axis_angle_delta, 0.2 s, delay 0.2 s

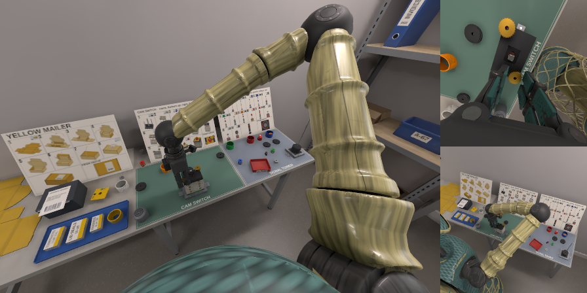R 525 -15 133, 0 0 -100, -99 -12 0, 31. Base. Camera 129 -31 637, 70 -27 -66, -36 -93 0

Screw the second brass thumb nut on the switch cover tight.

position: -0.7 -0.4 0.0; rotation: 0.00 0.00 1.00 48.6
base: 0.0 0.0 0.0
